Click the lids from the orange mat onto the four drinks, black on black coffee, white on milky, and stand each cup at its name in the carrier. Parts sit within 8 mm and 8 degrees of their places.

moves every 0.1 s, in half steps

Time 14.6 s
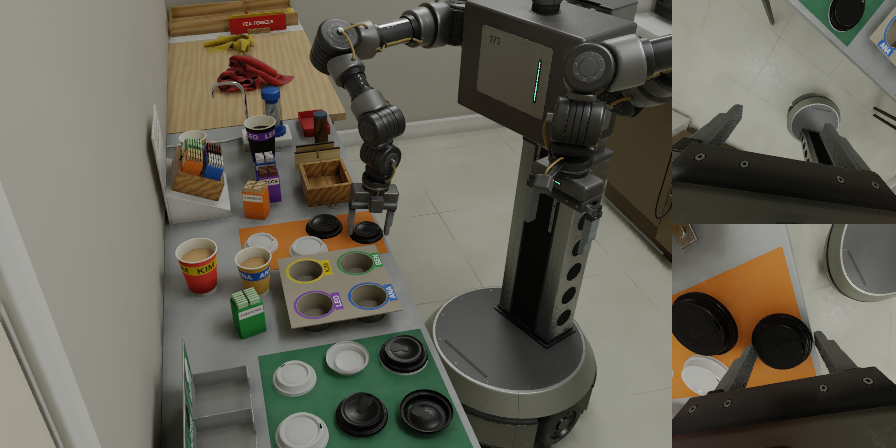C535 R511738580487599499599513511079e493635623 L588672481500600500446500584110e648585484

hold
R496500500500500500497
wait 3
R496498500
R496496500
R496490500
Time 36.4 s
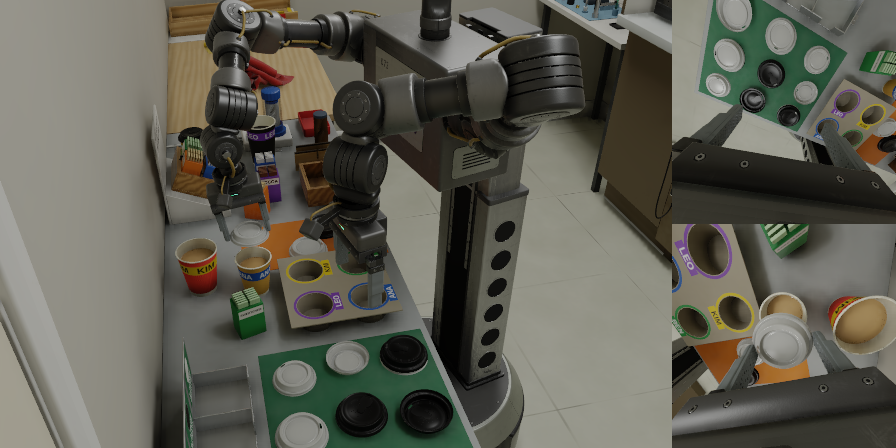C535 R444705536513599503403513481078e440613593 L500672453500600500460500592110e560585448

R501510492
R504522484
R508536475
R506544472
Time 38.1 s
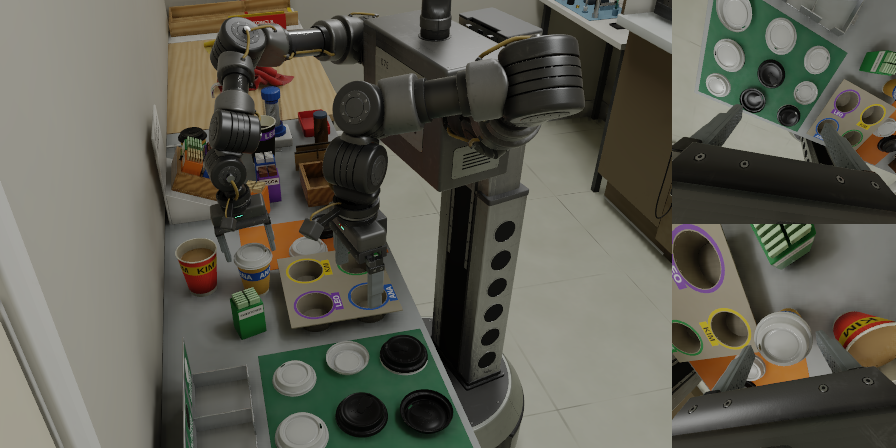C535 R445714531512599502402512481086e443621587 L500672453500600500460500592110e560585448

R504480500494500526500
R504486500496500522500
hold
hold
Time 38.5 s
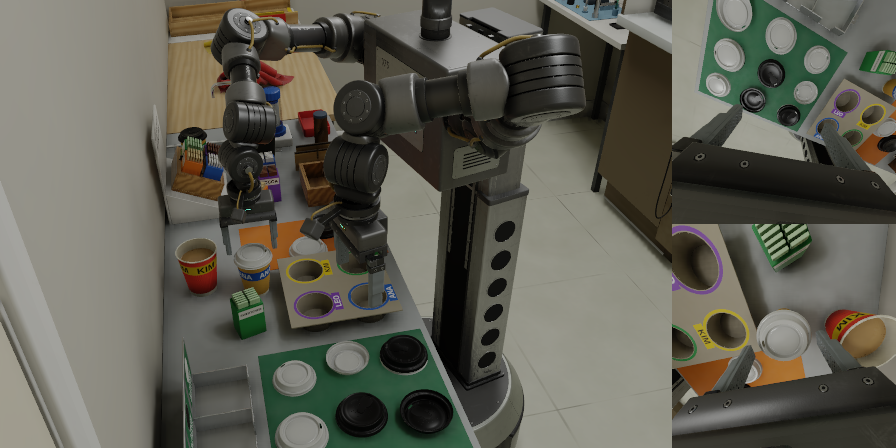C535 R446712531500600500402500481086e444616587 L500672453500600500460500592110e560585448

R500502500500500500460
R500502500500500500460
R502500501498500499460
R502498501498500499470
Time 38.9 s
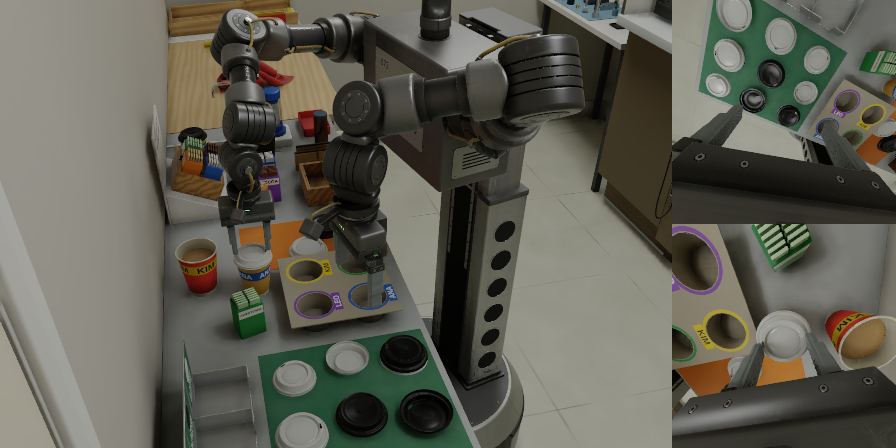C535 R446712531500600500402500481052e444617587 L500672453500600500460500592110e560585448

R499500502500500500500
hold
hold
R502504501
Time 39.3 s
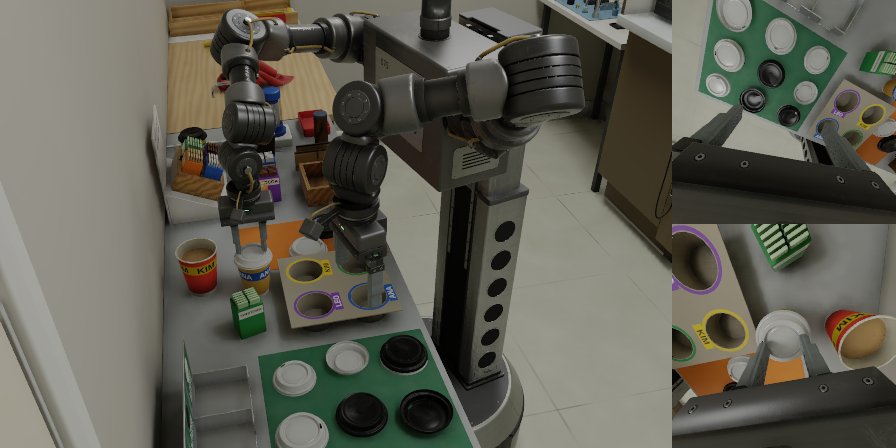C535 R446712531500600500402500481043e443617588 L500672453500600500460500592110e560585448

R502510501
R500516500
R500520500
R500526500
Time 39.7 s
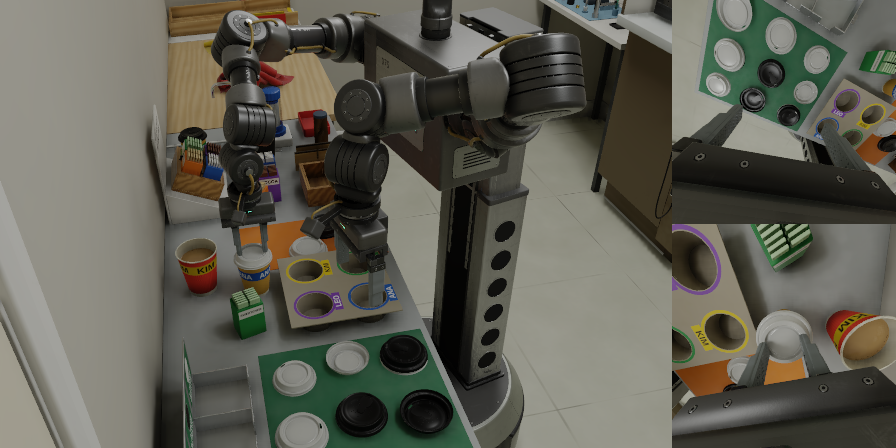C535 R446713531500600500402499481043e443618587 L501672454500600500460500592110e560585448

R500532500
R500532500
hold
hold
R499516502
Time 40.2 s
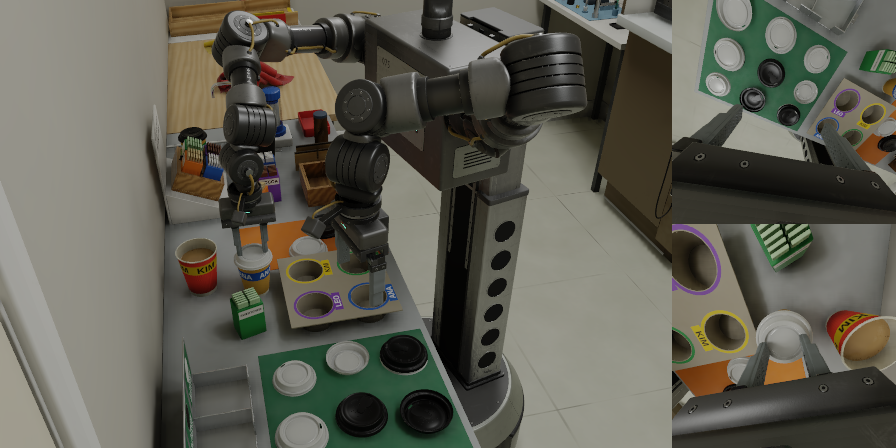C535 R446713531500600499402500481043e443618587 L501672454500600500460500592110e560585448

R499498502
R507470509
R517446522500500500540
R541450550501500498540
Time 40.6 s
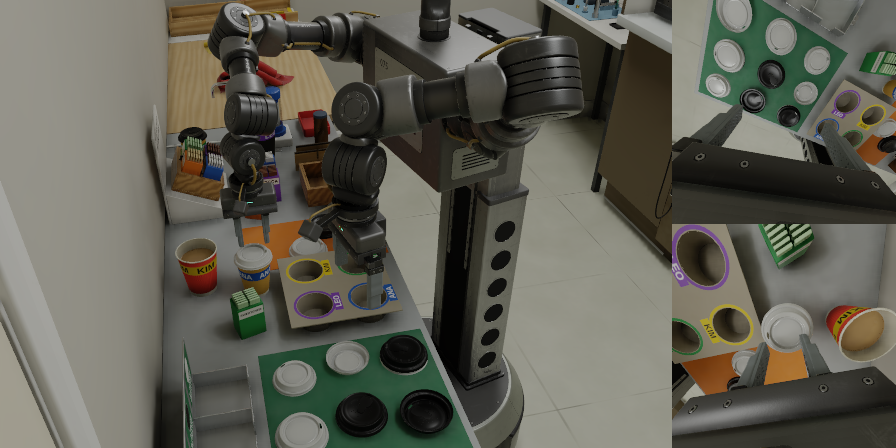C535 R447708533500600500402500481043e443614590 L500673453500600500460500592110e560585448

R561474575501500496540e473470552
R571496588500500496534e471482553
R570510590500500496500
R569528587501500496500
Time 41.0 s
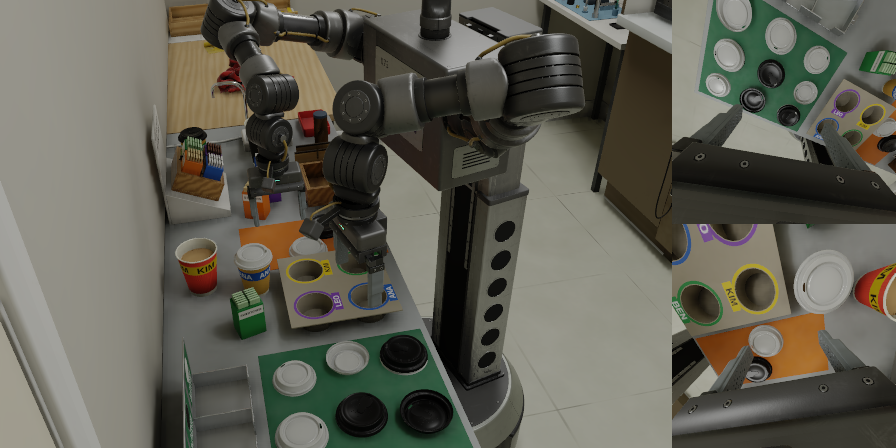C535 R462706551502600500402502481091e437609600 L500672453500600500460500592110e560585448

R567544582502500494500
R556556567
R542558551
R526556532
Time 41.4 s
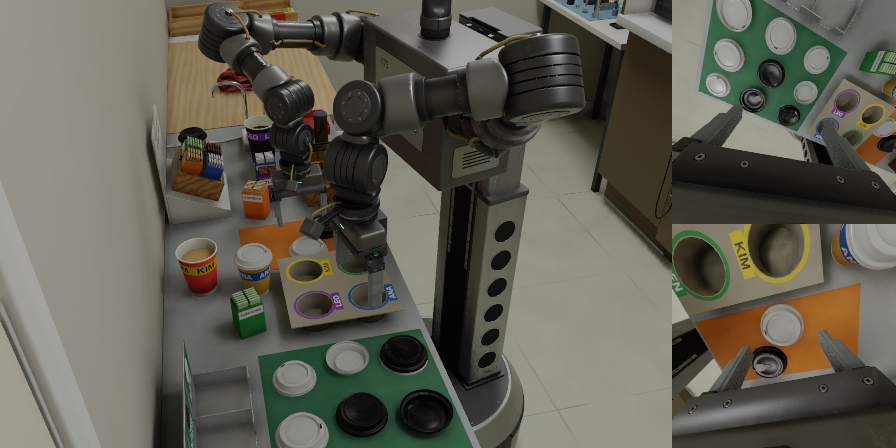C535 R472717563504600500402504481091e434617603 L500672453500600500460500592110e560585448

R515550517
R506540507
R501532503
R500522500
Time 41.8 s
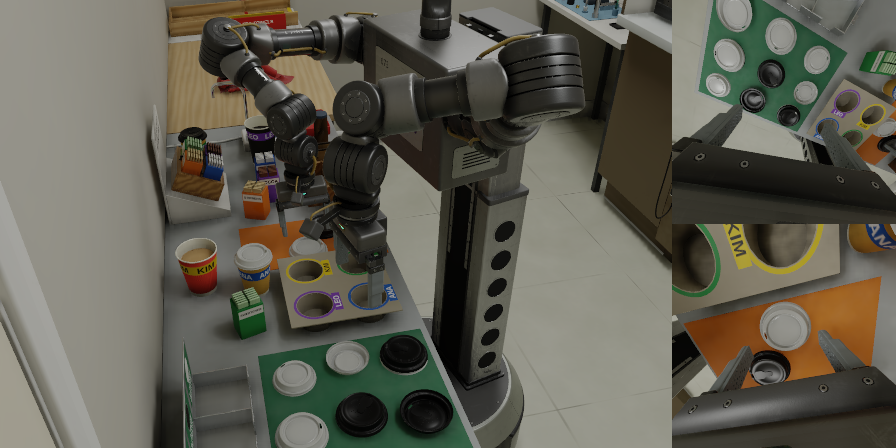C535 R474725565505600501402505481091e433625601 L500672453500600500460500592110e560585448

R500516500
R500510500
R502508501
hold
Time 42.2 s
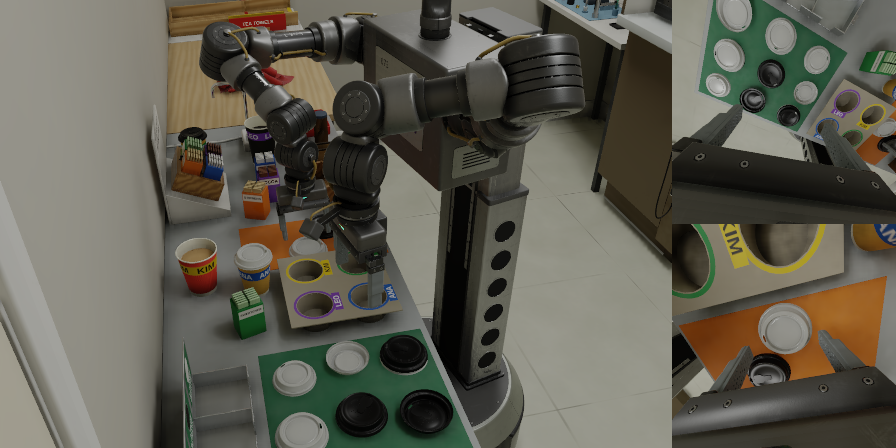C535 R474727565505600501402505481091e433627601 L500672453500600500460500592110e560585448

hold
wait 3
R500512500
R500528500e500520496
R500544500e501532492
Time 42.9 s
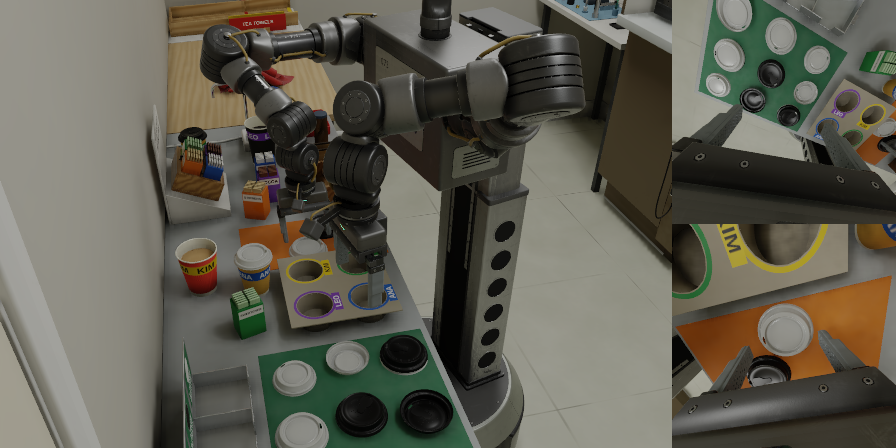C535 R474730565505600501402505481091e433629600 L500672453500600500460500592110e560585448

R498548499e501536492
R500542500
R497528501
R486514499500500500500
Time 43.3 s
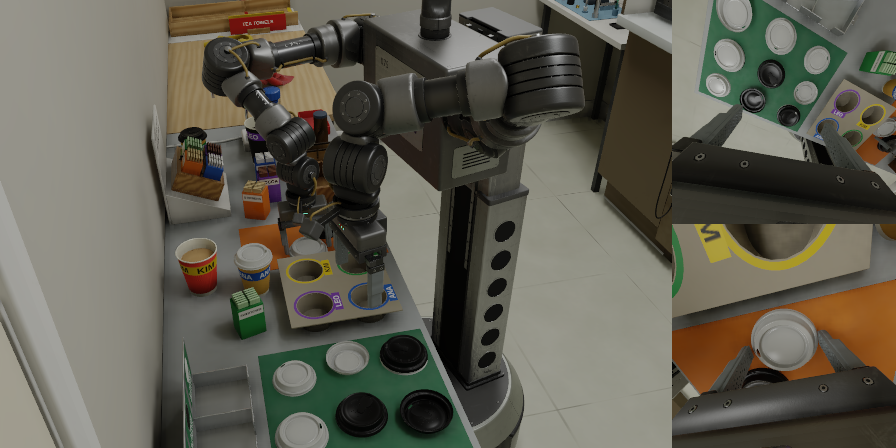C535 R474738564505600501402505481091e433636599 L500672453500600500460500592110e560585448

R468504494
R448500490
R433502489
R426504486
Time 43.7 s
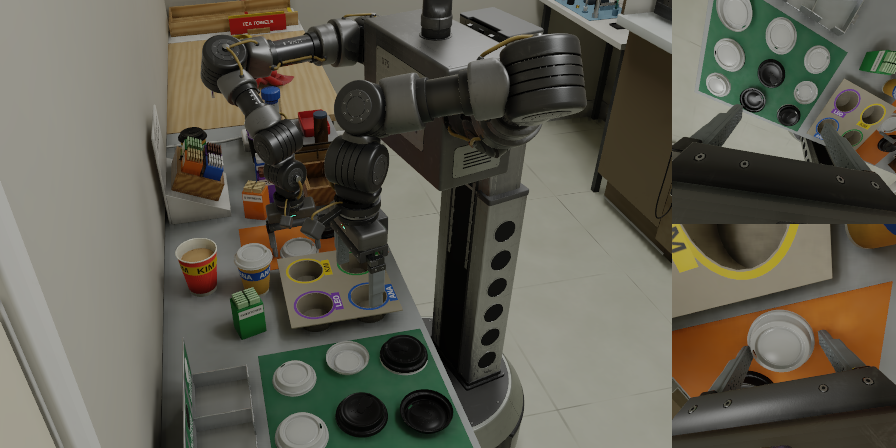C535 R466738563506600501402506481093e431635603 L500672453500600500460500592110e560585448

R422506487
R426502486
R428500487
R439500487
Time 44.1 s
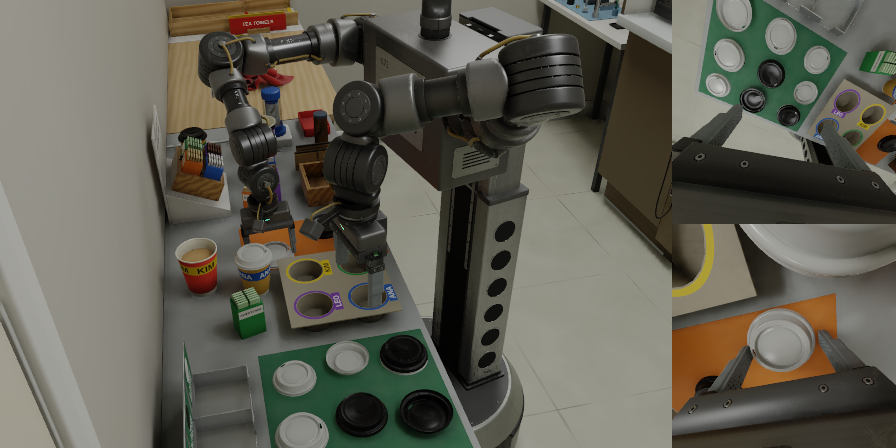C535 R451738560506600501402506481092e429634607 L500672453500600500460500592110e560585448

R452502492500500500500
R470502495501500492500
R486502497503500486500
R496504499502500490500
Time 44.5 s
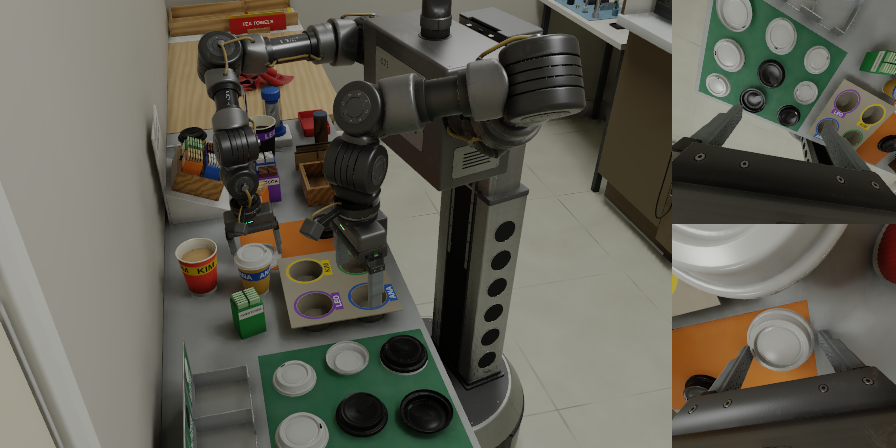C535 R444738559511599502402512481092e428635608 L500672453500600500460500592110e560585448

R502506501
R502506501500500500500
R502506501
hold
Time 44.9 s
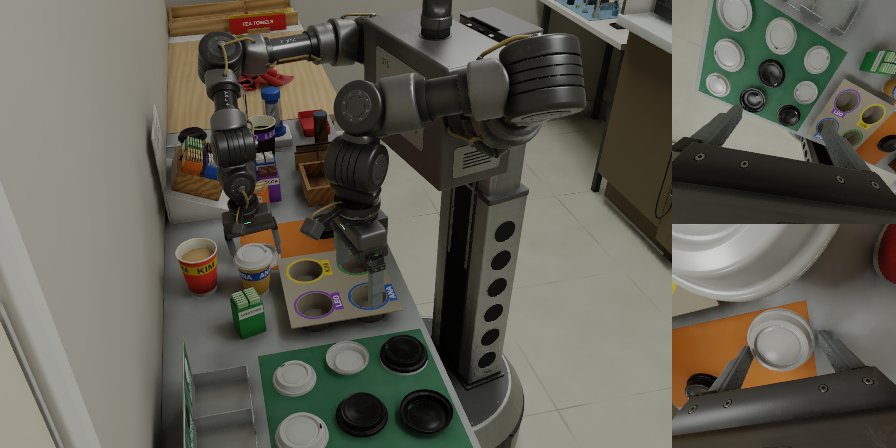C535 R444738559512599502403512481091e428635608 L500672453500600500460500592110e560585448

hold
R502506501501500498497
hold
hold
R502506501501500498497
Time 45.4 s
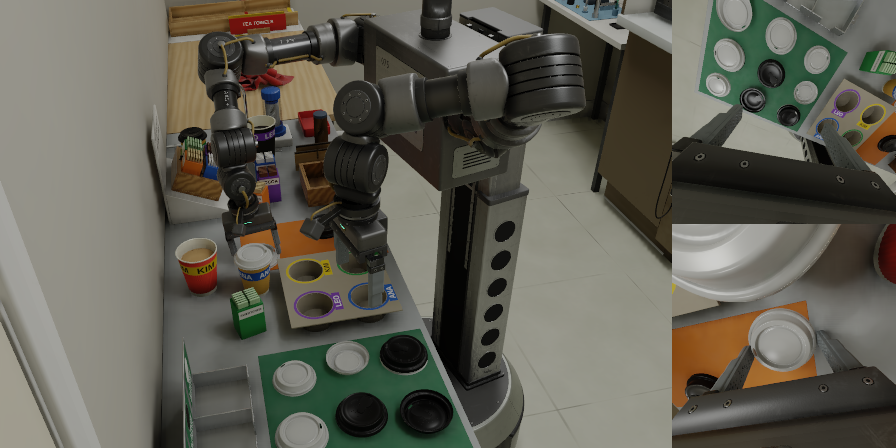C535 R444738559512599502403512481087e428635608 L500672453500600500460500592110e560585448

hold
R502506501501500498497
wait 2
R502502501
R502500501
R502494501
R502486501
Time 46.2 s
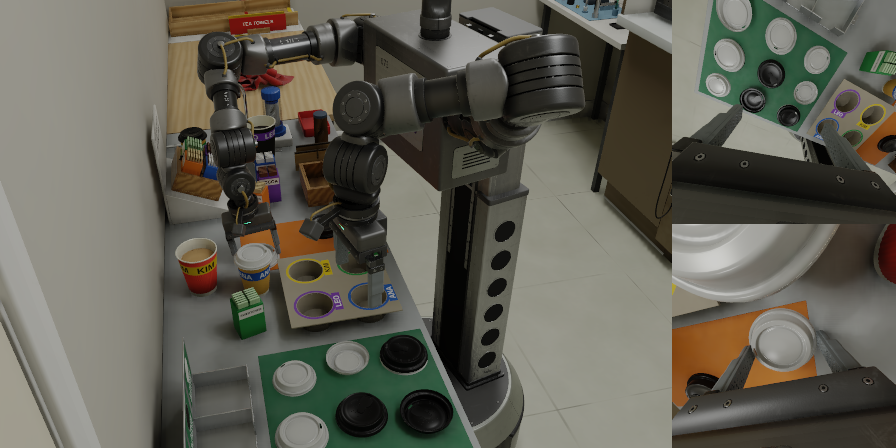C535 R444738559513599503403513481086e428635608 L500672453500600500460500592110e560585448

R502476501
R502470501
R502468501e500470504
R500470500
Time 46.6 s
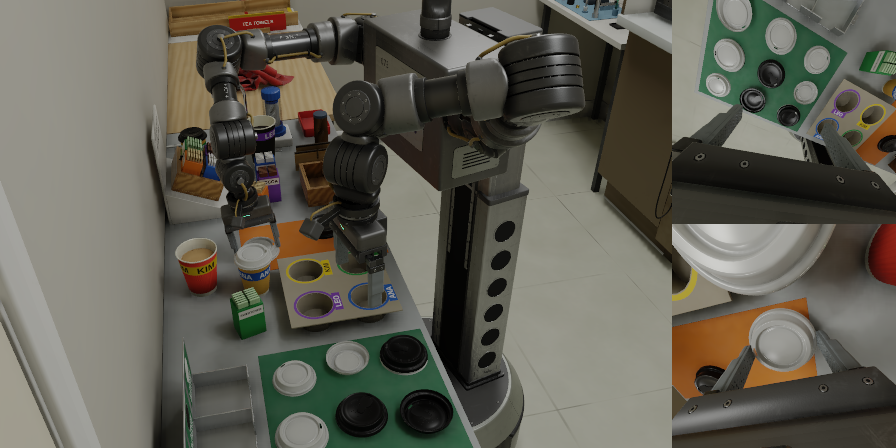C535 R444732559513599503403513481086e428631609 L500672453500600500460500592110e560585448

R500478500
R500488500
hold
R500500500
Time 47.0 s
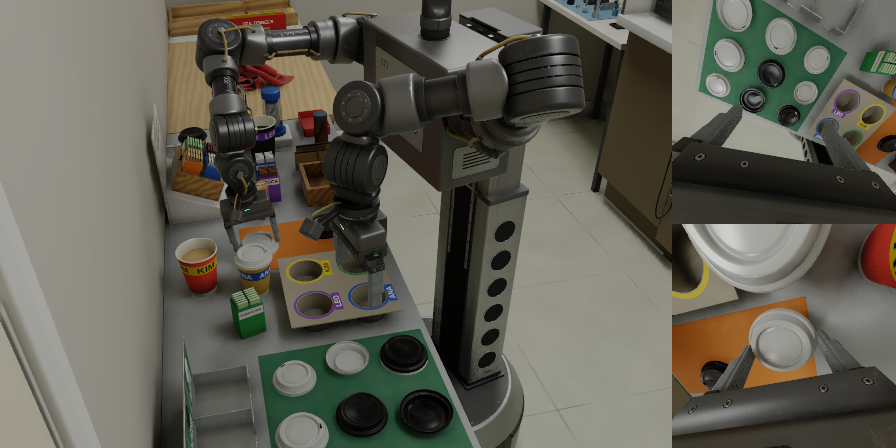C535 R444729559513599503403513481086e428628609 L500672453500600500460500592110e560585448

hold
R500498500
R499482497500506500500
R498460495500512500500
R495432492500520500500
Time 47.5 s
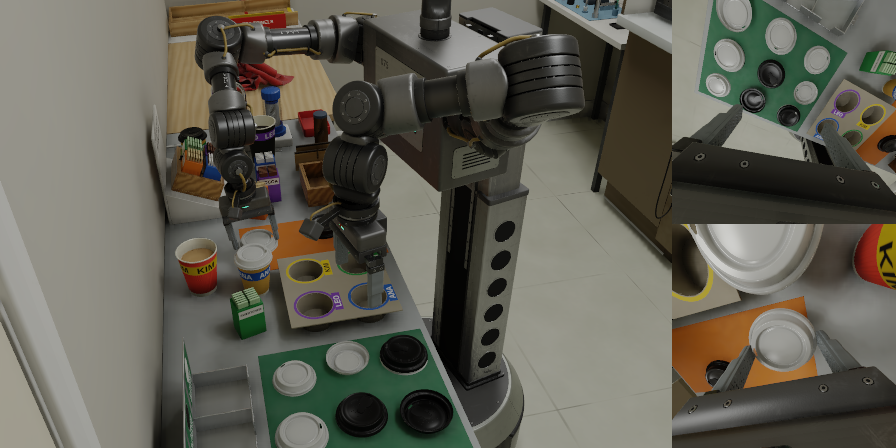C535 R444726558513599502402513485086e428626610 L500672453500600500460500592110e560585448

R491412490500526500500
R486412482500544500500
R482428476500560500500
R477456470500570500500
